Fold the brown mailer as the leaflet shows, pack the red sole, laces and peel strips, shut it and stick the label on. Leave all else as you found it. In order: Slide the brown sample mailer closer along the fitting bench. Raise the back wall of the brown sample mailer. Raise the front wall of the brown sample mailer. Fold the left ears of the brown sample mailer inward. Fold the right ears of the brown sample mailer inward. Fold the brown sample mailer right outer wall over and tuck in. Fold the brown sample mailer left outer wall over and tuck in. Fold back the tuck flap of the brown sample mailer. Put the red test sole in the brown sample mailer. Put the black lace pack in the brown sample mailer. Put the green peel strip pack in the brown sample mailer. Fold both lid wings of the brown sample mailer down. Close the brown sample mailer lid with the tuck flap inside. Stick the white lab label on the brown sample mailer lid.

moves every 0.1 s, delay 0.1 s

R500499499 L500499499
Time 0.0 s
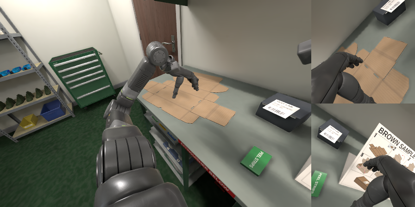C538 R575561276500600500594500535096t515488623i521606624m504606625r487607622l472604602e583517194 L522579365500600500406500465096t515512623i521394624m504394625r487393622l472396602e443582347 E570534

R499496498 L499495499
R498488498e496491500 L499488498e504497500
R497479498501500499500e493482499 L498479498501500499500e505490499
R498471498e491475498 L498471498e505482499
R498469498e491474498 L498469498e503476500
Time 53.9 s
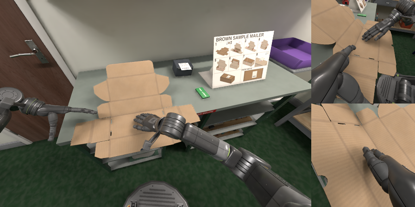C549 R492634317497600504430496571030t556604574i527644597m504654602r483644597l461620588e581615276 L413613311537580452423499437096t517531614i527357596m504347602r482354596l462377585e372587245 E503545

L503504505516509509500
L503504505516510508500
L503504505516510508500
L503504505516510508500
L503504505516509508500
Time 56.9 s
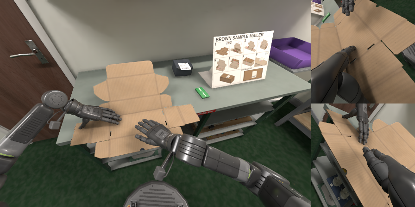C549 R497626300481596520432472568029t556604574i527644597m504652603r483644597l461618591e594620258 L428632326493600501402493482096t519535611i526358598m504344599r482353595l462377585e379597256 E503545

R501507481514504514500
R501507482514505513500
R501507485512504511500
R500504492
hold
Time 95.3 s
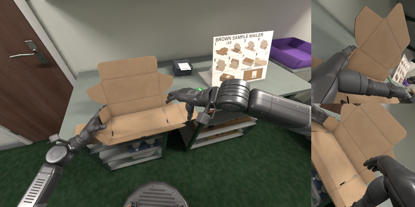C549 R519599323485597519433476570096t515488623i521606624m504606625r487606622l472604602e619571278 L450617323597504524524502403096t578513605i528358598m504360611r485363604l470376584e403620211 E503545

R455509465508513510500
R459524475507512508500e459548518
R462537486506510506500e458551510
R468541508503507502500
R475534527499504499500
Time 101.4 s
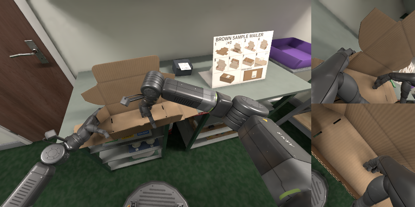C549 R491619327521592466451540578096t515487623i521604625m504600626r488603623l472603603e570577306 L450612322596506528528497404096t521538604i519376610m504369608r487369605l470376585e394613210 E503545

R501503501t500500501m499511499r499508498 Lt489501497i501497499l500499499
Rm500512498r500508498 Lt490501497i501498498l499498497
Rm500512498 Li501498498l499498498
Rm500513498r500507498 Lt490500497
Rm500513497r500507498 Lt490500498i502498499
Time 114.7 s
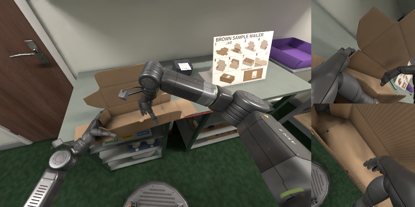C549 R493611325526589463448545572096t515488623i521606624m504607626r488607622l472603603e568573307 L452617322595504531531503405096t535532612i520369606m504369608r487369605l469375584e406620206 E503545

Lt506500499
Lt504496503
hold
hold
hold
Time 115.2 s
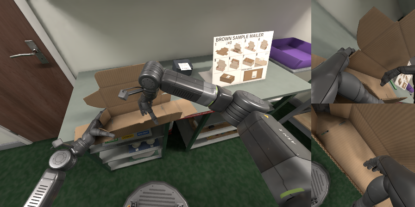C549 R493611325526589463448545572096t515488623i521606624m504607626r488607622l472603603e568573307 L452617322595504531531503405096t540528614i520368606m504369608r487369605l469375584e406620207 E503545

hold
Lt488495504
Lt486492505
Lt488490506
Lt493488506
Lt491488506
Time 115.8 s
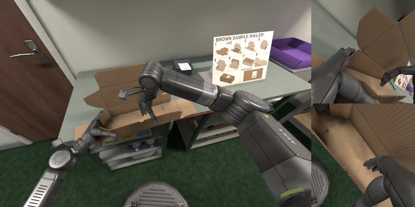C549 R493611325526589463448545572096t515488623i521606624m504607626r488607622l472603603e568573307 L452617322595504531531503405096t528522619i520369606m504369608r487369605l469375584e405620207 E503545

Lt491491504
Lt491496502
hold
hold
Lt496508496
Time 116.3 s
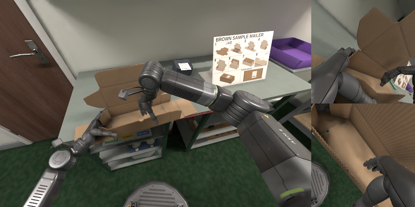C549 R493612325526589463448545572096t515488623i521606624m504607626r488607622l472603603e568573307 L452617322595504531531502405096t520520620i520369606m504369608r487369605l469375584e405620207 E503545

Lt497513493
Lt499512493
Lt501508494
Lt501507495
Lt502503497
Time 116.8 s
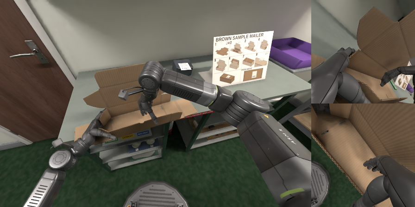C549 R493612325526589463448545572096t515488623i521606624m504607626r488607622l472603603e568573307 L452617322595504531531503405096t519534612i520369606m504369608r487369605l469375584e405620206 E503545

hold
hold
hold
R510482500506497504500
R520465498511493509500e535487496
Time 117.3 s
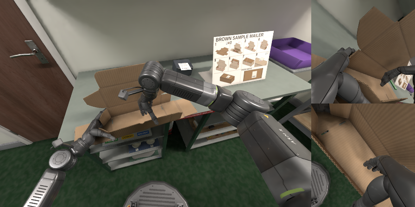C549 R494610325526590465447543573096t515488623i521606624m504607626r488607622l472603603e570573307 L452617321595504531531503405096t521535610i520369606m504369608r487369605l469375584e406620206 E503545

R533460500514490512500
R542471503512488511500
R550483510509487509500
R554491516506486506500
R555498521503486503500
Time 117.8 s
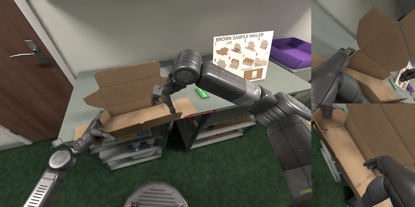C549 R513597329514598487427519566096t515488623i521606624m504607626r488607622l472603603e595571298 L452617322595504531531503405096t521535610i520369606m504369608r487369605l469375584e405620207 E503545

R555501525501486501500
R554503527499487499500
R553504528498487498500
R550506530499487498500
R546510533499488499500
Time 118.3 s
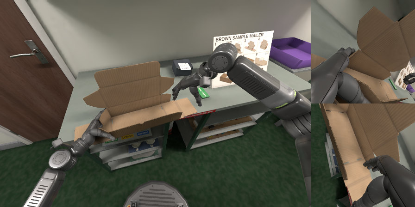C549 R539599341517598490415520548096t515488623i521606624m504607626r488607622l472603603e608571290 L452617322595504531531503405096t521535610i520369606m504369608r487369605l469375584e405620207 E503545

R533519540499490498500
R518528546499492498500
R507534549500494497500
R504537548500495498500e468503521
R503543538500496498500
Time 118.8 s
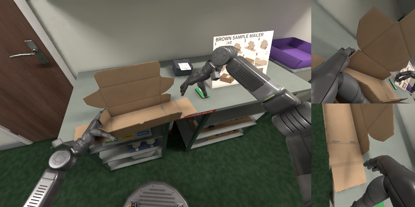C549 R549611362521597491410523536096t515488623i521606624m504607626r488607622l472603603e599573295 L452617322595504531531503405096t521535610i520369606m504369608r487369605l469375584e405620206 E503545

R504545524500497498500
R504533507
R504514495
R505502488501501500500 L501507499498501495500
R505502485500502500500m500499500 L501507499498502495500
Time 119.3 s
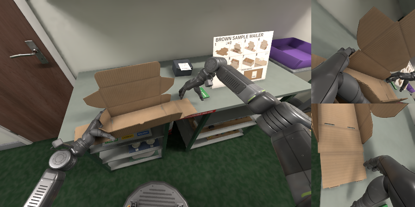C549 R552624366522597492409524534096t515488623i521606624m504607625r488607622l472603603e597577296 L452617322595504531531503405096t521535610i520369606m504369608r487369605l469375584e405620206 E503545

R506502485500503500500 L501507498498503495500
R505501485499504499500 L501506498498504494500
R505501485499504499500 L501506498498504494500
R504499486499503499500m501498500 L501507498498503495500
R502491493m501497501 L501507499498502495500
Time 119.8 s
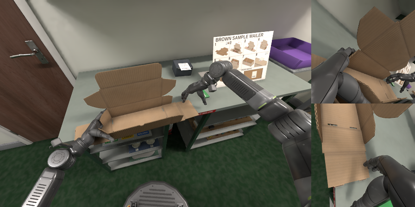C549 R554624359522597491411523540096t515488623i521606624m504608625r488607622l472603603e604578290 L452617320596504526526502404096t521535610i520368606m504369608r487369604l469375584e405620207 E503545

R500482500
R498483504
R499491503m500499500
Rm500501500
hold
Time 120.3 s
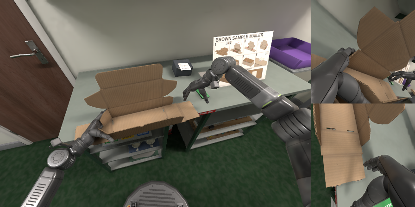C549 R554618359522597490411524540096t515488623i521606624m504605626r488607622l472603603e604576291 L452617320597504526525502403096t521535610i520368606m504369608r487369604l469375584e404620207 E503545

hold
R499499501498506505500t500493497i500506497m500507497r500506497l500506496
R499498500496511510500t500488494i500511493m500511493r500511494l500511492
R499497500495514514500t502484491i500515490m500516489r500514491l499515488
R499497499495514514500t500484489i500520486m500514489r500514489l498516485
R499498499495514514500t501486489i500515489m500514489r500514488e510505489
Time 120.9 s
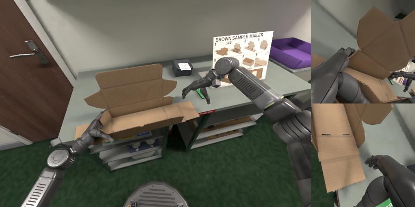C549 R553617358507598484415515551096t516475617i521618617m504619617r488618615l472613596e606579288 L452617320597504525525502403096t521535610i520368606m504369608r488369604l469375584e404620207 E503545

R499498499495514514500t501491492
R499498499495514514500t500496496i500502497
R499498499495514514500t499499498m500502498
R499498499495514514500l499503496
R499498499495514513500
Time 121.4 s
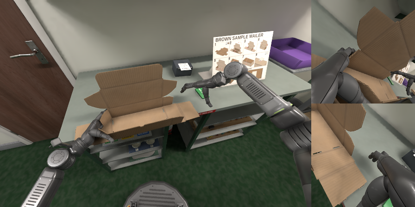C549 R552616357477594477429500571096t515464607i521629607m504630608r488630604l471620589e611582283 L452617320597504525525502403096t521535610i520368606m504369608r487369604l469375584e404620207 E503545

R499498498495514513500t500500499
R499498498495514514500l499503496
R499498498495514514500
R499499498495513514500l499503496
R499499498495513514500l499503496
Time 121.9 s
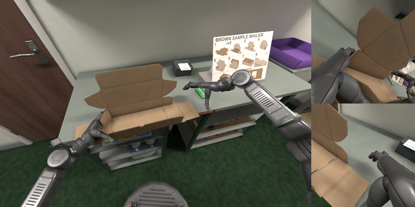C549 R551615356453585478447493584096t515464606i521630607m504630608r488630604l471621588e615587275 L452617320597504525525502403096t521535610i520368606m504369608r487369604l469375584e404620207 E503545

R499499498495514514500
R498498498495514514500l499503496
R497499497495514514500l499503496
R496500497495512514500
R494501496494510515500l499503496
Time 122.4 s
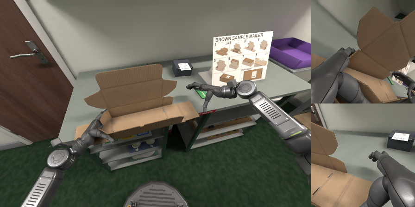C549 R549614354430570485469490595096t515464606i521630607m504630608r488630604l470622587e618591266 L452617320597504525525502403096t521535610i520368606m504369608r487369604l469375584e404620208 E503545

R491503495492507516500
R487506494491503517500
R483507494491499518500e490517497
R481508493492496518500
R480509493492494517500
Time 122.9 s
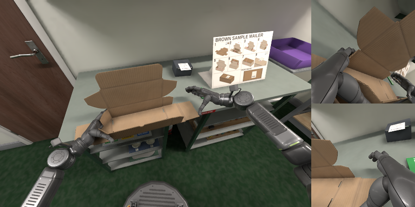C549 R542615351412543481477496597096t515464606i521630607m504630608r488630604l470623586e615599263 L452617320597504525525502403096t521535610i520368606m504369608r487369604l469375584e404620208 E503545

R480509493492494516500
R487506496495496511500
R494503498498498505500
R499500501
hold
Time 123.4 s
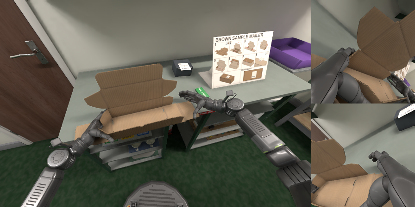C549 R537617348408527473472499596096t515464606i521630607m504630608r488630604l470623586e610605264 L452617320597504525525502403096t521535610i520368606m504369608r487369604l469375584e404620208 E503545

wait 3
R499500501
hold
R499501502
R499501502
hold
hold
R488500498t500505505i500495505m500495505r500495505l502494506
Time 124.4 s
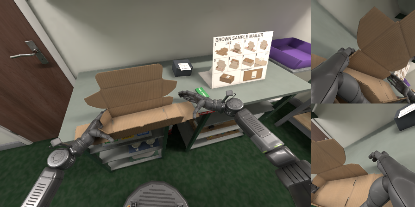C549 R536617348408527473472499596096t515464606i521630607m504630608r488630604l470623586e610605264 L452617320597504525525502403096t521535610i520368606m504369608r487369604l469375584e404620208 E503545

R477500495t500511509i500489509m500489509r500489509l502489511
R469500493t500511509i500488510m500488510r500489509l501488511
R470500494t500509507i500487509m500488509r500488509l500488509
R480500496t500506504i500488508m500488508r500489508l500489507
Rt501498500i500487507m500488507r500488507l500490506
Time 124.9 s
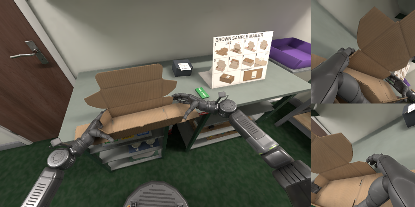C549 R526617345408527473472499596096t515475616i521616618m504617620r488617616l472605602e608607264 L452617320597504525525502403096t521535610i520368606m504369608r487369604l469375584e404620208 E503545

Rt501491493i500501499m500487504r500487505l500490505
Rm500488502r500487502l500489504
Rt500498498i500501500m500501500r500496501l500502499
Rt500517509i500489505m500502500r500501500l500509496
Rt501529513i499482506m500501500r499505499
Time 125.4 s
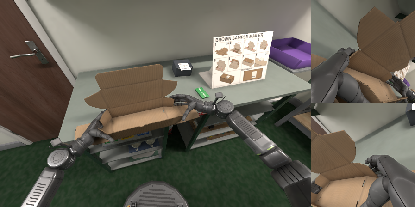C549 R525617345408527473472499596096t515467610i521613621m504605625r488603621l472594607e608607264 L452617320597504525525502403096t521535610i520369606m504369608r487369604l469375584e404620208 E503545

Rt501516508i500488503m500496500r500497501
Rt500501501i500496501m500498500r500497501
Rt499495498i500496502m500498501l500499500
Rt498497499m500498501
R499500501t499502501
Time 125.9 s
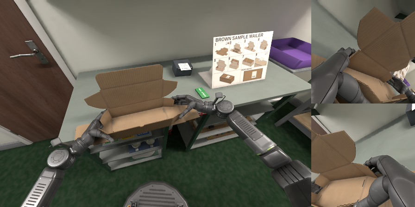C549 R525617345408527473472499596096t515481618i521602625m504604625r488602622l473600605e608607264 L452617320597504525525502403096t521535610i520369606m504369608r487369605l469375584e404620208 E503545

Rt500505502m500498501
Ri500496501
Ri500496501l499503499
R498500501i500495502
Rt499501500
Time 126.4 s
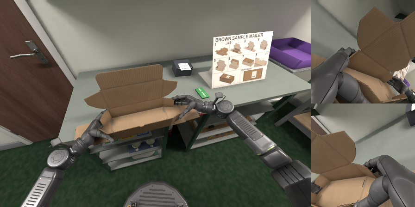C549 R525617345408527473472499596096t515484620i521600626m504601626r488602622l473598605e608607264 L452617320597504525525502403096t521535610i520369606m504369608r488369605l469375584e404620208 E503545

hold
Rt500502501m500499500
Rt500503501
Rt500498499i501502499m500501499
R498500501t500497499
